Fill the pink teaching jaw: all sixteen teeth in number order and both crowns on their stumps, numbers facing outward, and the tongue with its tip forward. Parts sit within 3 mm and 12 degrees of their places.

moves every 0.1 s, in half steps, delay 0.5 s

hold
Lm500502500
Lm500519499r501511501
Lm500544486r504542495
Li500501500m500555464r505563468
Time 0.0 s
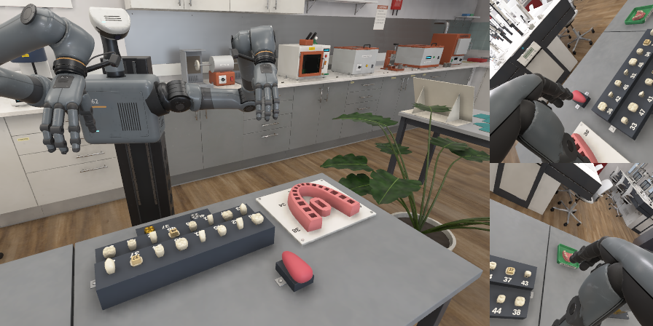C527 R409557397501600500509500400096t517487622i529606624m506607625r482607621e320529435 L513558456500600500491500600096t517513622i529394623m506393625r482393621e504571545

Lm500542457r504552450
Lm500519469r501524457
hold
Lm500501494r500501493
Li500501501m500500495r500499495
L500498500t500494502i499511502r500499496
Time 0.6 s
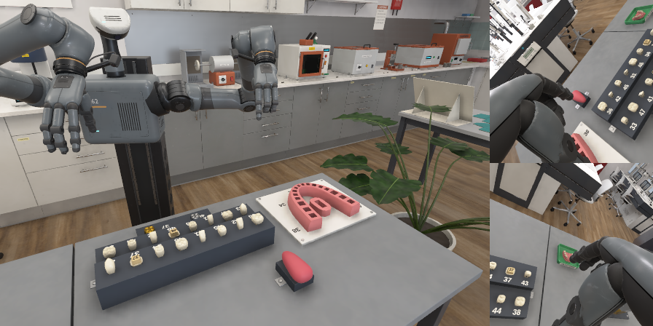C527 R409557397501600500509500400096t517487622i529606624m506607625r482607621e320529435 L513558456500600500491500600073t517513622i529395624m506451592r487456592e504571545

Lt500489502i498517502
Lt500488501i499514500
L498498501t500489500i499509499
Lt500490500i499509500
Lt500488500i499512500
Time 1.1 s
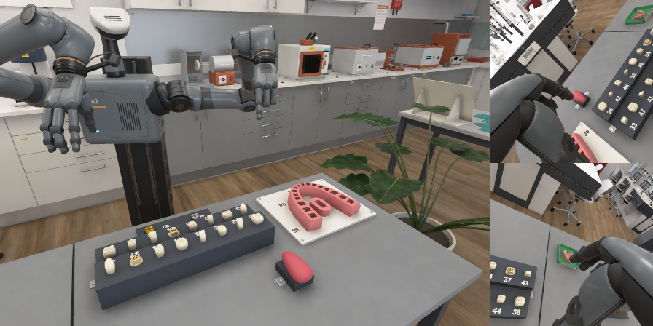C527 R409557397501600500509500400096t517487622i529606624m506607625r482607621e320529435 L513557456500600500491500600068t517512622i529398625m506456575r487460568e504571545

L500500500t500488500i499512500
R500496500 L500498500t500490500i499512500
R500488500e500488500 L500488500t500491500i500505500e500488500
R498476501e500476500 L500476500t500492500i500505500e500476500
R498466501e500466500 L500464500t500492500i500504500e500466500
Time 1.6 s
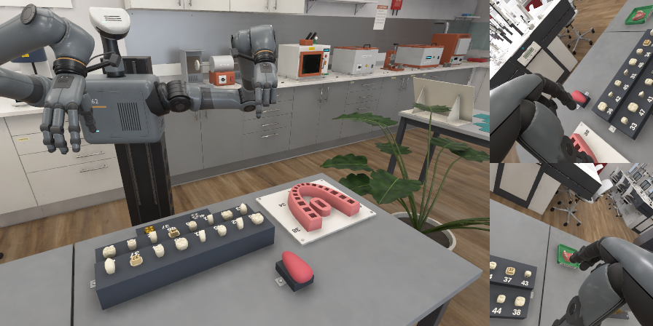C527 R409557397501600500509500400096t517487622i529606624m506607625r482607621e320529435 L513557456500600500491500600040t517494624i527419625m506456575r487460567e504571545

R498456501e500460500 L498456501t500500499i500505499e501458497
R500446500e501454502 L498446501t501491498i499513497m500500498r500500498e502452496
R500452500e501456502 L500452500t500496500i500501500m500500501r500500499e501456497
R500460500e500460500 L500460500t500494499i500504499m500500499e500460500
R500462500e500460500 L500462500t500488497i499508497m500500497r500500497e500460500
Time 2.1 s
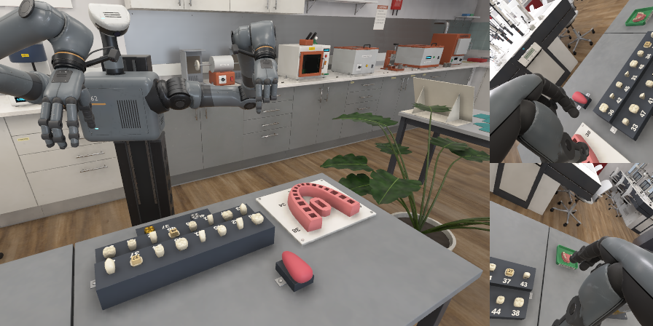C527 R409552397500600500509500400096t517487622i529606624m506607625r482607621e320525435 L513552456500600500491500600019t517479624i526431625m506456575r487460567e504566545

R500462500e500460500 L500464500t499501501i500496501m500500501r500500501e498462501
R500460500e500460500 L500462500m500500502e500462500
R498460501e500460500 L500460500e500460500
R498460501e500460500 L500458500e500460500
R500460500e500460500 L498460501e500460500
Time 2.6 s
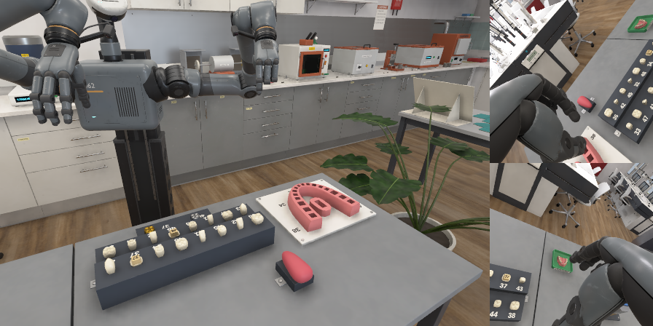C527 R409539397500600500509500400096t517487622i529606624m506607625r482607621e320513435 L513539456500600500491500600006t517471622i525440623m506456573r487460565e504554544

R500462500e500462500 L498462501e498462501
R500462500e500462500 L500462500e500462500
R500462500e500462500 L500462500e500462500
R500462500e500462500 L500462500e500462500
R500464500e500462500 L500464500e500462500
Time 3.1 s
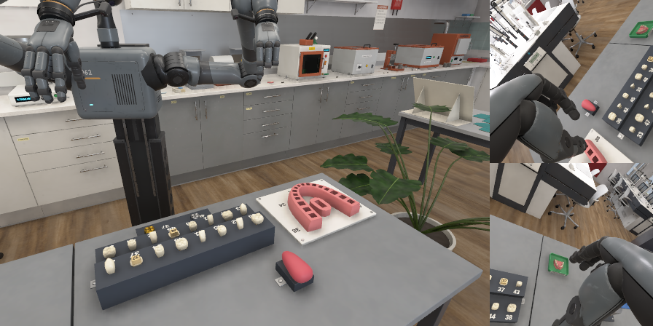C527 R409528397501600500509500400096t517487622i529606624m506607625r482607621e320501435 L513528456500600500491500600013t516474624i525433625m506456575r487460567e504543544

R498470501e499466498 L500468500e498466504
R498478501e496472498 L500480500e497474507
L498492501
hold
hold
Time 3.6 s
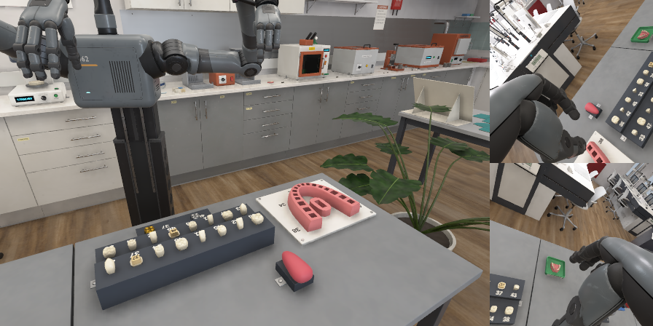C527 R409517397501600500509500400096t517487622i529606624m506607625r482607621e320491435 L513518456500600500491500600013t516475624i525433625m506456575r487460567e504532544

hold
hold
L500498500
B502500494
B505500483
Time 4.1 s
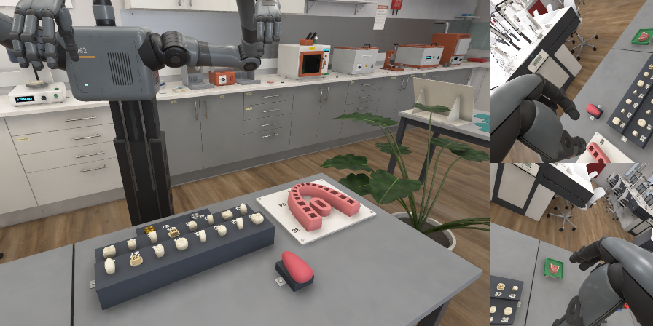C527 R409515397501600500509500400096t517487622i529606624m506607625r482607621e320487435 L513515456500600500491500600013t516475624i525433625m506456575r487460567e504529545

B509500469
R496502493 L496500493 B512500457
L494500490 B515499448
B518499440
R495500499 B520499434
L497498499 B522499428
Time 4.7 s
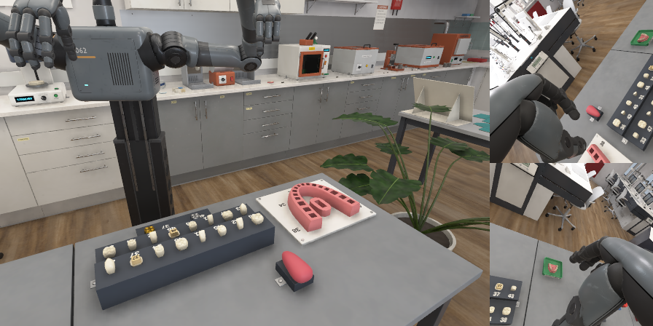C527 R405514396500600500506500400096t517487622i529606624m506607625r482607621e316487435 L512515451500600499494501600013t516475624i525433625m506456575r487460567e505529537

B523498424
B523498423
B522498425
L497498502 B522498428
B521498432
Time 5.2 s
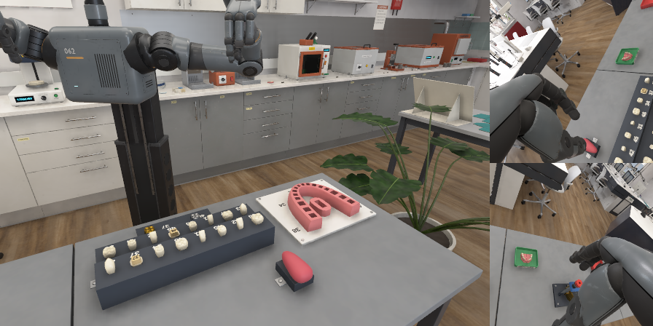C527 R375515383500600500484500401096t517487622i529606623m506607625r482607621e295487443 L491515414500600500516500599013t516475624i525433625m506456575r487460567e503529498

B519499440
B516499449
B513499457
L505500504 B510499466
R504498502 L505498504 B507499478
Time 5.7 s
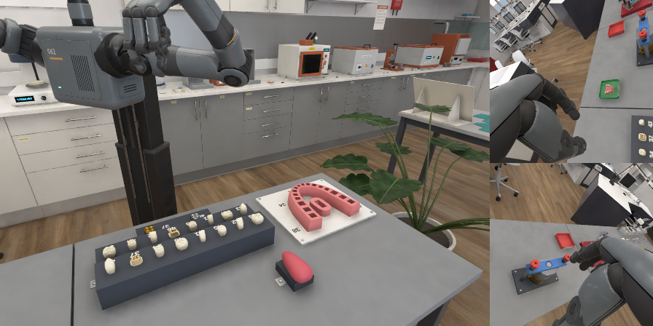C527 R332515378501600500456500410096t517487622i529606623m506607625r482607621e274487458 L452515374500600500543500590013t516475624i525433625m506456575r487460567e489528451

L505498504 B503499491
R505498501 L507498503 B494500493
B482500483
L507498508 B469500466
B457502450
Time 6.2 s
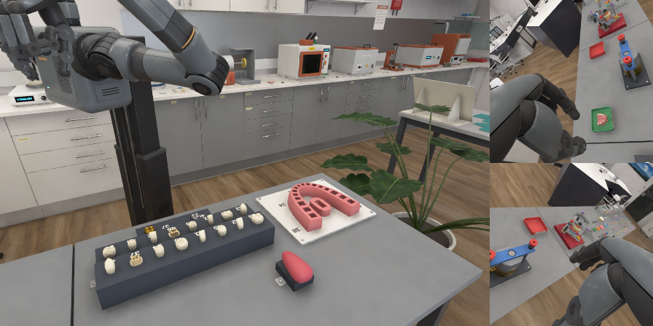C527 R307515381501600500442500419096t517487622i529606624m506607625r482607621e265487468 L425515356500600500558500581014t516475624i525433625m506456575r487460567e476529429

R500494516 L499494514 B447503438
B442504434
B440504435
B442504438
B448503446
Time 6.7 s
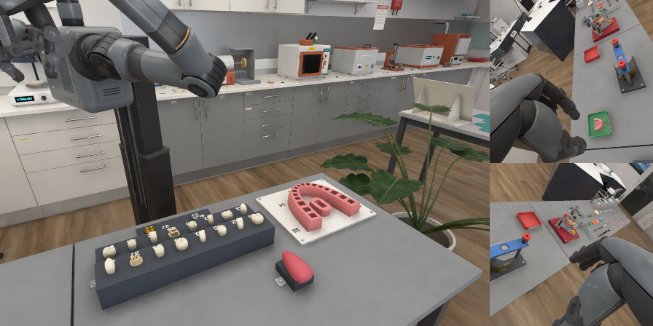C527 R305515391500600500436501423096t517487622i529606623m506607625r482607621e270487487 L421516359500600500563500577014t516475624i525433625m506456575r487460567e477529430

B458502456
B469502468
R491504494 B482501482
R490504492 L493502492 B494501498
B496501514
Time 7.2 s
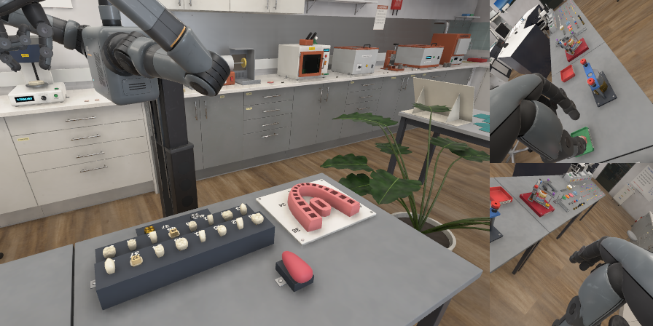C527 R303515436500600499420500441096t517487622i529606623m506607625r482607621e291487535 L408515377500600499580501560014t516475624i525433625m506456575r487460567e479529430

L498504492 B491501527
R508500498 B485500541
L517496508 B481500553
R517492508 B477499562
L508498505 B473499569
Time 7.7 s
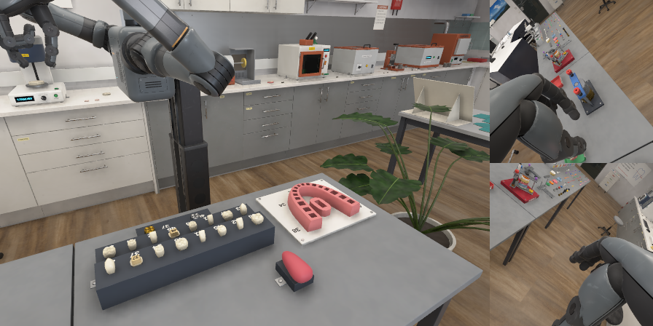C527 R306514451500600499415500447096t517487622i529606623m506607625r482607621e300487546 L406515384500600499585501553014t516475624i525433625m506456575r487460567e482529432

R499500498 B471499575
L497500499 B471498577
B472498578
L502498503 B473498573
B475498566
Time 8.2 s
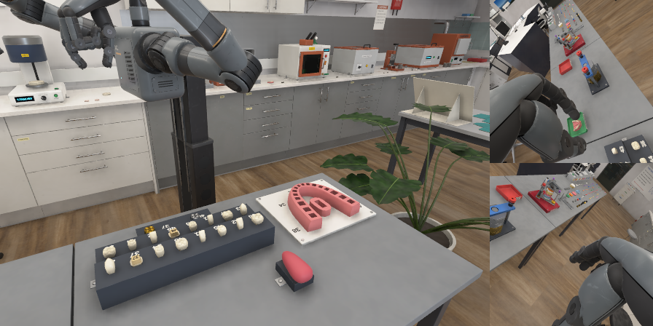C527 R331515439500600500426500433096t517487622i529606623m506607625r482607621e309487530 L441515391500600500574500567014t516475624i525433625m506456575r487460567e509529455

L497498502 B478499558
B482499546
R490502499 L491500496 B487499533
B492500519
L492500495
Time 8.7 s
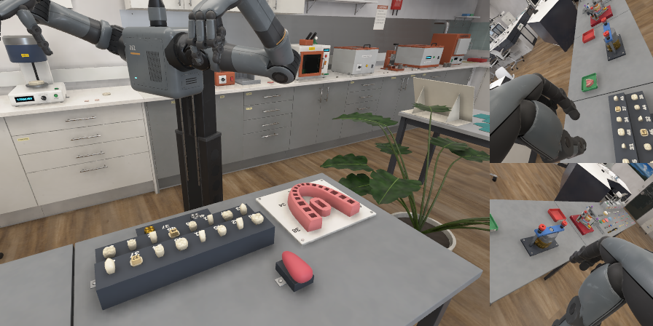C527 R373515430500600500447500415096t517487622i529606623m506607625r482607621e326487513 L492515414500600500553500585014t516475624i525433625m506456575r487460567e539529494

R493502497 L492500495
R493502497
hold
hold
hold
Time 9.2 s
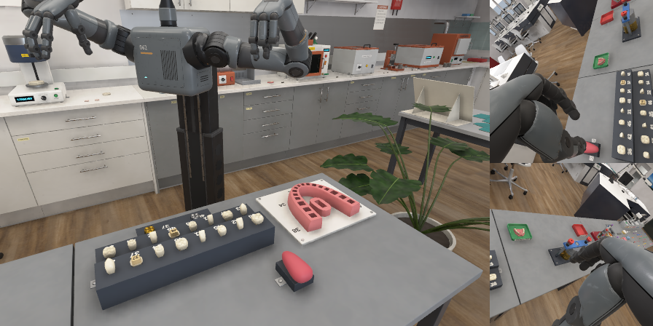C527 R393514431500600500459500409096t517487622i529606623m506607625r482607621e334487507 L513515431500600499541501591014t516475624i525433625m506456575r487460567e548529512

hold
hold
L499500498
hold
hold
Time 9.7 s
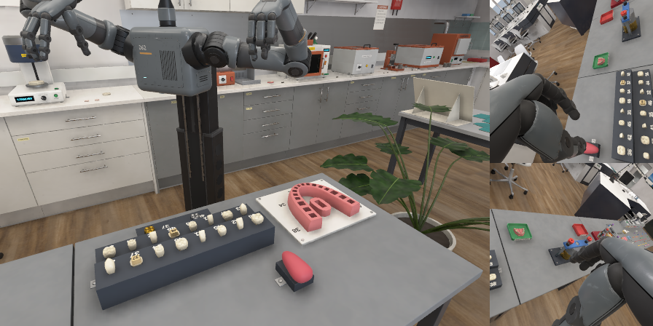C527 R391515430501600500458500409096t517487622i529606623m506607625r482607621e333487507 L512515430500600500541500591014t516475624i525433625m506456575r487460567e548529511

L506502499500496500500
L517510494499490503500
L531522486500482504500e498522504
L546534476501474506500e493538497
L559546471502468508500e492548502
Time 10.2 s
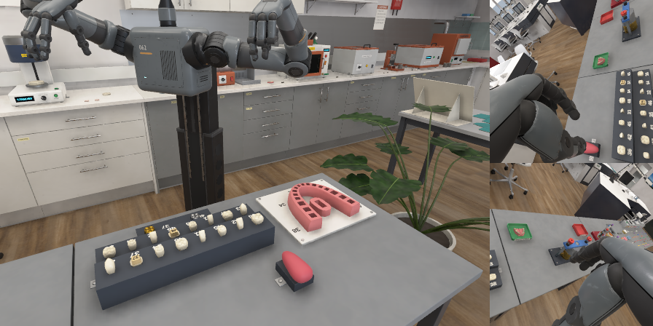C527 R391515430501600500458500409096t517487622i529606623m506607625r482607621e333487507 L512515430500600500541500591014t516475624i525433625m506456575r487460567e548529511

L568562470503460510500e489552505
L573578470506454510500e484560500
L572596468508452509500e477570497
L566614469510450508500e469576495
L554628469511448507500e461580493
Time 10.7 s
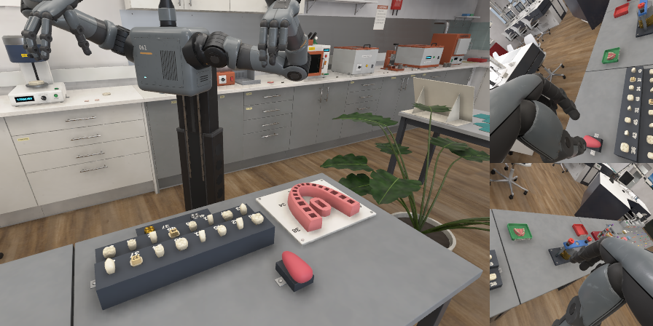C527 R392515431501600500458500409096t517487622i529606623m506607625r482607621e333487507 L520521426496600500526501597014t516475624i525433625m506456575r487460567e547536512

L535640469512448504500e452584490
L512646469513452502500e444584485
L487646471513456499500e434580480
L461638470511460495500e425576478
L435624467509466492500e419570474
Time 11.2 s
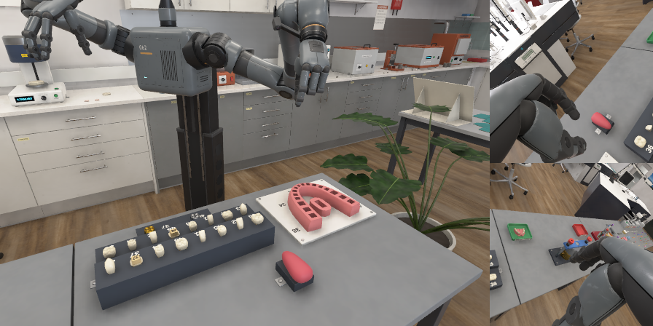C527 R392515430500600500458500409096t517487622i529606623m506607625r482607621e333487507 L539547418485599503481494598014t516475624i525433625m506456575r487460567e539555511

L415608465507474489500e412562471
L397588465503480486500e411552472
L383566466498484485500e410544475
L376546465493488485500e413536476
L374526469492494486500e417526478
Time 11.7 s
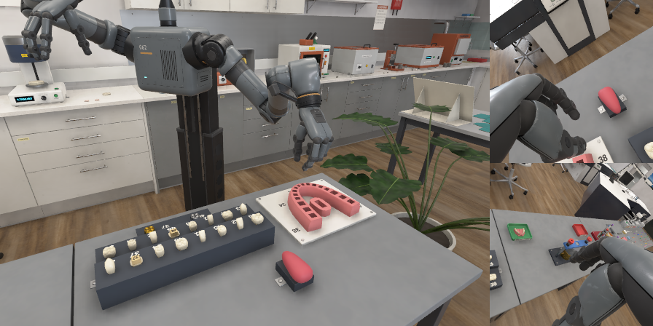C527 R392515430500600500458500409096t517487622i529606623m506607625r482607621e333487507 L537586410482598508443483580014t516475624i525433625m506456575r487460567e521577505

L378510473490498487500e423518481
L388498477488498488500e432512485
L401490483488500491500e442508489
L416486488489502493500e453504491
L436488492490502495500e465502496
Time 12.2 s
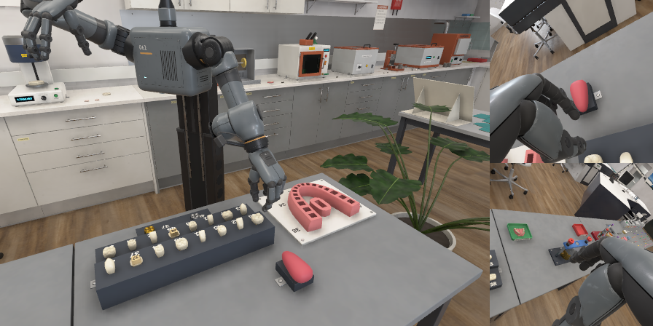C527 R392515430500600500458500409096t517487622i529606623m506607625r482607621e333487507 L507606399493600506429491570014t516475624i525433625m506456575r487460567e496588498

L459490494493500497500e477502497
L480494498497500499500e489500497
hold
hold
hold
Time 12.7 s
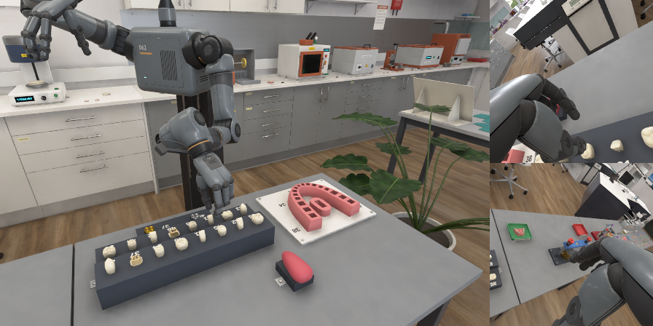C527 R391515430500600500458500409096t517487622i529606623m506607625r482607621e333487507 L480604394503600496429505570014t516475624i525433625m506456575r487460567e481590495

hold
L501514502501500497500
L503528501
L503544501
L501554502e514504512
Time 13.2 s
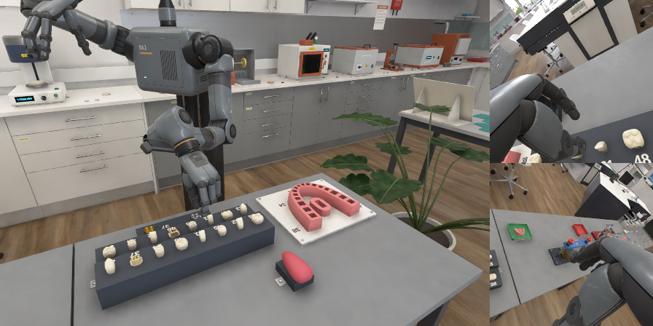C527 R392515430500600500458500409096t517487622i529606623m506607625r482607621e333487507 L476603393503600493429507570014t516475624i525433625m506456575r487460567e480590494

L501558502e516502511
L502550499500500500500e508502509
L500544500
L498536501t501495500i500503500
L498526501t501493500i500505500
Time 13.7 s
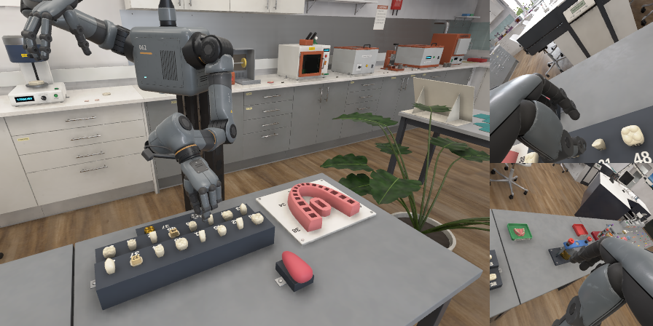C527 R392515430501600500458500409096t517487622i529606623m506607625r482607621e333487507 L476611393505600494429508570014t516475624i525433625m506456575r487460567e482591497

L500518500t500493500i499505500
Lt500494500i500505500
Lt500499500i500506500
L500500500i499506500
Lt501496499i500502499
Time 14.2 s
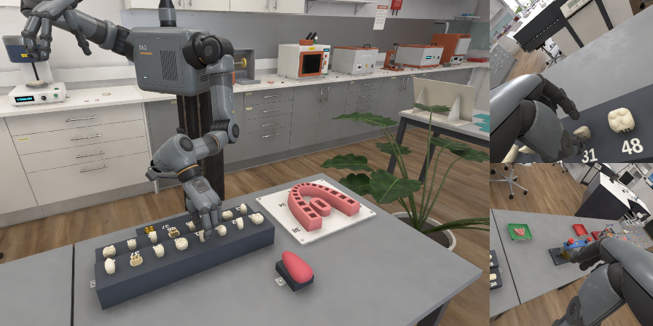C527 R392515430500600500458500409096t517487622i529606623m506607625r482607621e333487507 L476623393505600494429508570011t517472624i525435625m506456575r487460567e483591499

Lt501491498i500504498m500500499r500500499
Lt501487496i499508496m500500497r500500497
L501498502t501487496i499510496
L502482499m500500497r500500497
L502462499i499511496m500500497r500500497
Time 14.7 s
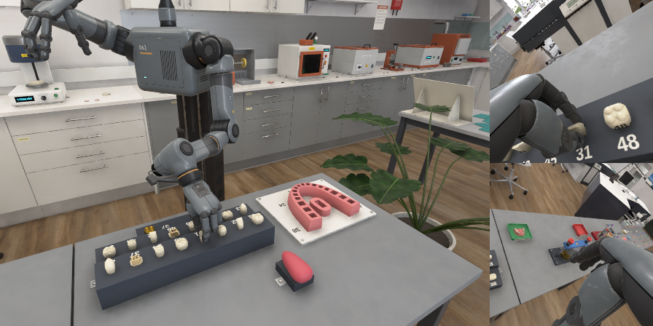C527 R392515430500600500458500409096t517487622i529606623m506607625r482607621e333487507 L476625393505600494429508570004t517469624i525441626m506456575r487460567e482591499

L503438501t503490497m500500497r500500497
L509422506m500500497r500500497
L534428526500498500500
L564448543502496499500m500500497r500499497e534504529
L581472556502496499500e543504547
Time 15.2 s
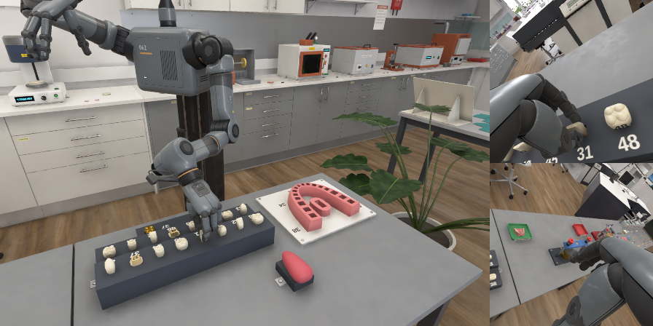C527 R392515430500600500458500409096t517487622i529606623m506607625r482607621e333487507 L476622393505600494429508570001t515465623i525441625m506456572r487460563e482591499

L587490562500494500500m500500497r500499498e542506561
L586498567500494500500
L583500567499494498500m500499498r500499499
L579500569499494498500
L579500572500494500500
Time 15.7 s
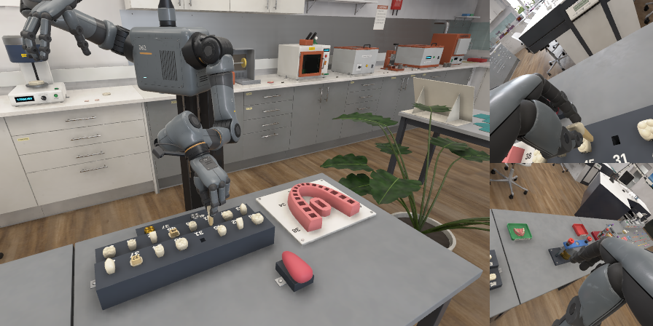C527 R391515430501600500458500409096t517487622i529606623m506607625r482607621e333487507 L486605400505600494428508569001t515466623i525441625m506456567r487459559e488591503

L578500574500494500500e525488579
L576502575502494499500e541476583
L575500576500494500500e546466587
L573500577500494500500e528466588
L571500581499494498500e525458590
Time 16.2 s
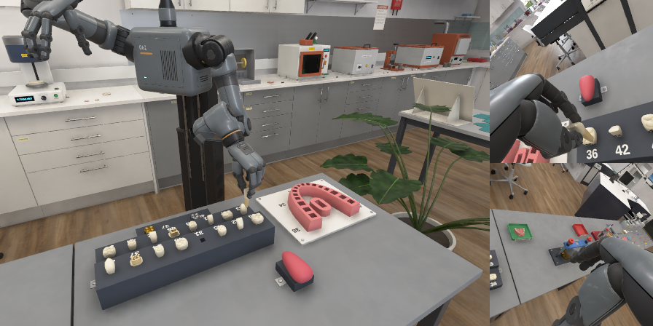C527 R392515430501600500458500409096t517487622i529606623m506607625r482607621e333487507 L509605419506600493424509564001t515466623i525441625m506455564r486458557e496591524

L569500582499494498500e526448592
L567500583500494500500e525438590
L565502584500494500500t504489497m500500499e516432588
L563504584500492500500e495440580
L558510580500494500500e475456567
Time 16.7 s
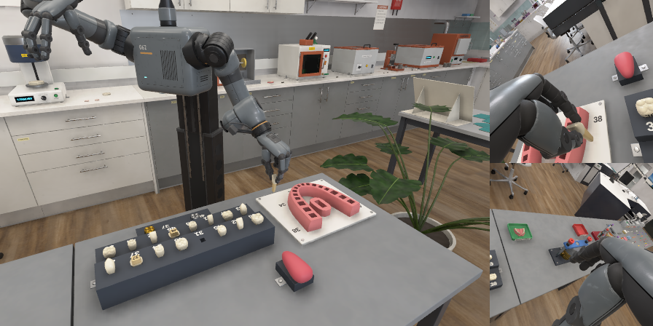C527 R392515430500600500458500409096t517487622i529606623m506607625r482607621e333487507 L530605440506600493421509560001t515466623i525441625m506455564r486458557e505582548

L541528559499496498500e470476544
L524542535e474492523
L511542514502498499500
L504534502
L499520498500500500500
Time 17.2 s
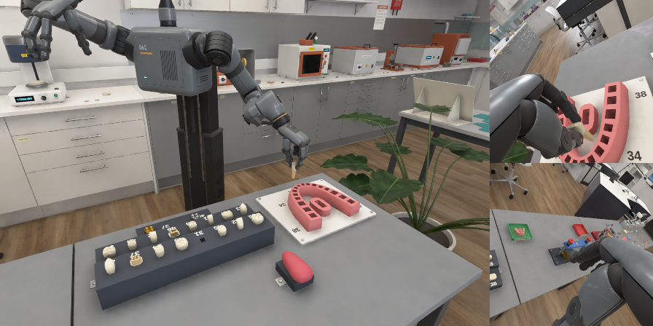C527 R392515431500600500458500409096t517487622i529606623m506607625r482607621e333487507 L548605464507599493417510555002t516466623i525441625m506455563r486458557e506566571

hold
hold
hold
hold
hold
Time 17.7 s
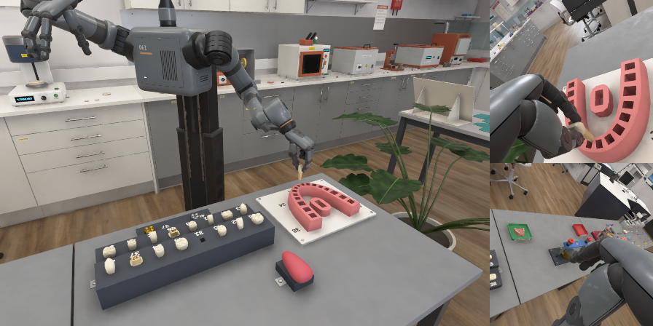C527 R392515430500600500458500409096t517487622i529606623m506607625r482607621e333487507 L553615470508599493416510554002t516466623i525441625m506455563r486458557e502566573

L503502501500500504500
L504506502500500507500
L504514502498500508500
L504520502498500508500
L503526501
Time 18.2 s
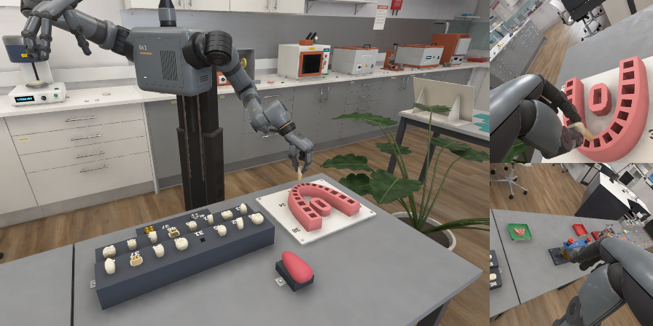C527 R392515430500600500458500409096t517487622i529606623m506607625r482607621e333487507 L553615470508599493417510554002t516466624i525441625m506455563r486458557e502566574

L502530499501500502500
L500532500
L498528501
L498522501
L500516500t502492498i499509497
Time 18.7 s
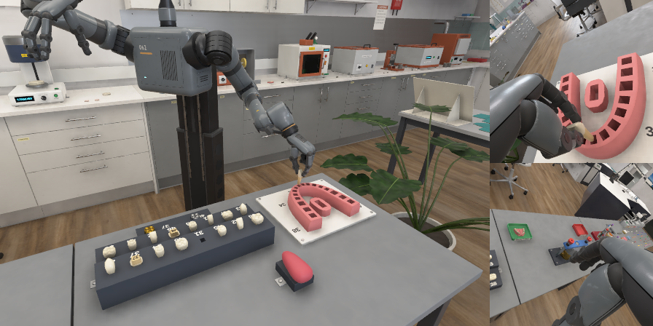C527 R392515431500600500458500409096t517487622i529606623m506607625r482607621e333487507 L554619471501600492416505554002t516466624i525441625m506455563r486458557e502566573

L500510500t501497499i500503499
L500504500t500501500i500499500
Lt500501500i500498500
Lt500501500i500498500
Lt500502500i500497500
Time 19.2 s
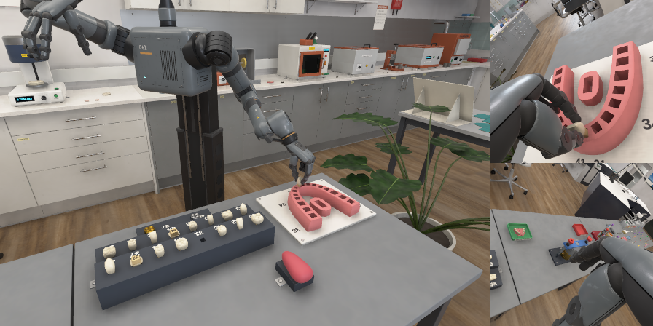C527 R392515430501600500458500409096t517487622i529606623m506607625r482607621e333487507 L553626471501600493416505554002t516466624i525441625m506455563r486458557e501569572

Lt501506500i501495500m500500502r500501501
Lt501506500m500501506r500501505
L500486500m500500506r500502506
L500468500t500501500m500500506r500502506
L496446493i500499500m500500505r500501505e520484506
L487432482m500501505e526486501
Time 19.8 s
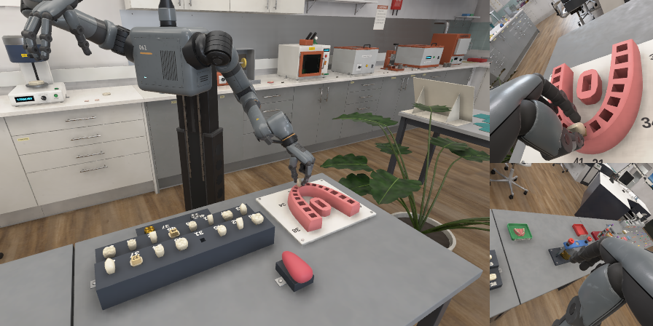C527 R392515430500600500458500409096t517487622i529606623m506607625r482607621e333487507 L553627471501600493416505554007t516469624i525438625m506455563r486458557e500569572

L467444457500502500500e526506477
L447466432502504499500t500501500i500499500e525528452
L434484418502506499500r500500501e523542437
L428494417502506499500e516544430
L425500419501506497500e511544425
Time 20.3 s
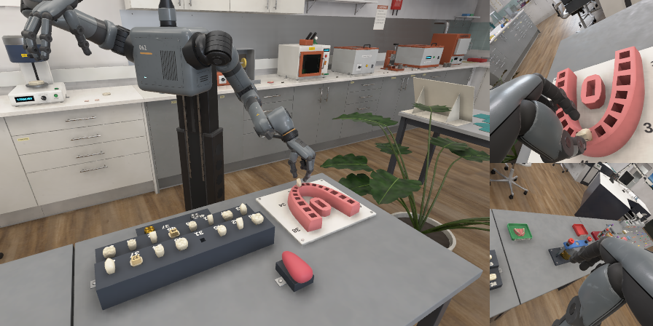C527 R392515430500600500458500409096t517487622i529606623m506607625r482607621e333487507 L553618470501600493416505554013t517474624i525434625m506456572r487460565e504566572

L425500424e505540424
L423498427500504500500e500538423
L420498430500506500500e494534421
L416500432500506500500e489532420
L414500433500506500500e484528421
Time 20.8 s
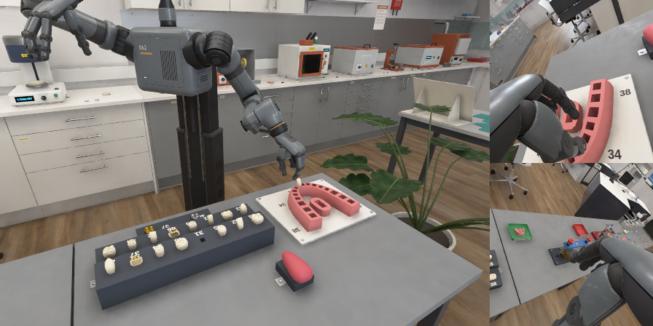C527 R392515430500600500458500409096t517487622i529606623m506607625r482607621e333487507 L537611450502600494418505558014t517475624i525433625m506456574r487460567e509577555

L412500436502506499500e478524422
L410500440e472520423
L408498446499504498500
L406498450499506498500
L403500452500506500500
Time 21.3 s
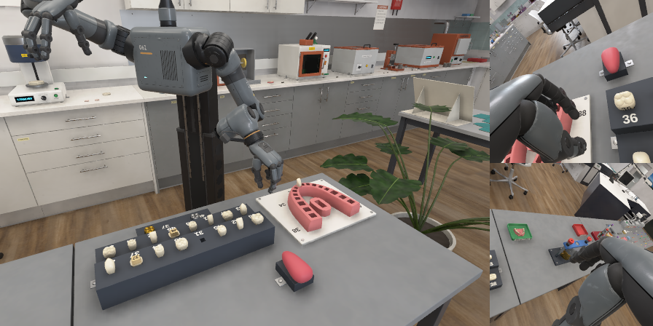C527 R392515430500600500458500409096t517487622i529606623m506607625r482607621e333487507 L515611430502600494421506561014t517475624i525433625m506456574r487460567e507586533

L402500454500506500500
L402500459500504500500
L400500463500504500500e452500440
L398498466500504500500e451496443
L397500469500504500500
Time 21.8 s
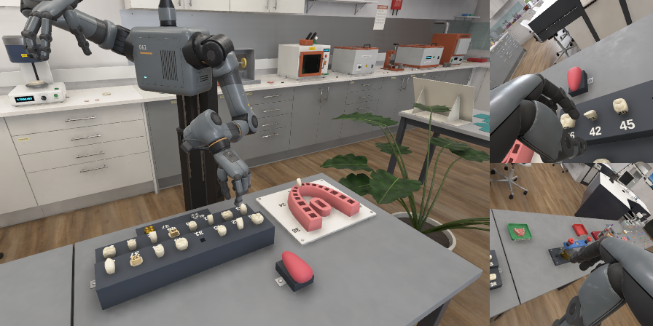C527 R392515430500600500458500409096t517487622i529606623m506607625r482607621e333487507 L489611414504600494424507565014t517475624i525433625m506456574r487460567e497590513

L398504475500504500500
L400510479500504500500
L425526485500504500500e463492473
L455544492e497492480
L482546497e513496490
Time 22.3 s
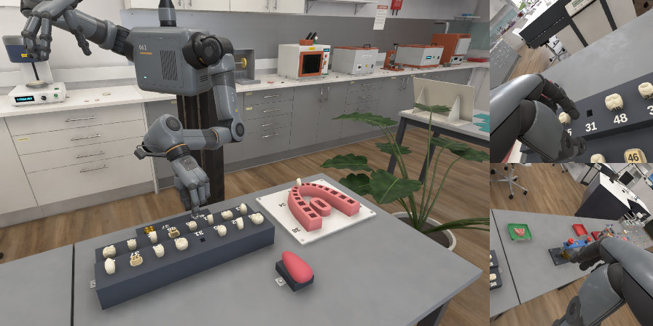C527 R392515430500600500458500409096t517487622i529606623m506607625r482607621e333487507 L461611403504600494427507568014t517475624i525433625m506456574r487460567e483590496

L497536499
L503522501
hold
L498500501
hold
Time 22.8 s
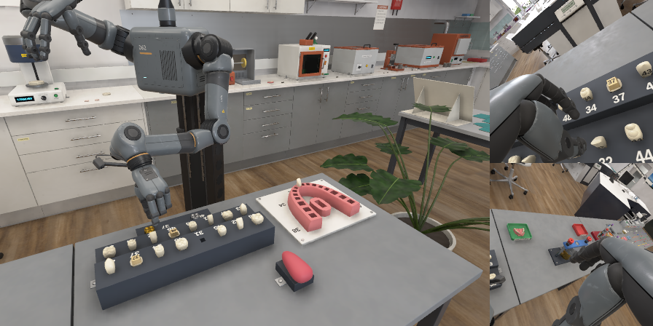C527 R391515430501600500458500409096t517487622i529606623m506607625r482607621e333487507 L441619398505600495429507570014t517475624i525433625m506456574r487460567e475588489

hold
hold
L500512500
L500524500
L500530500
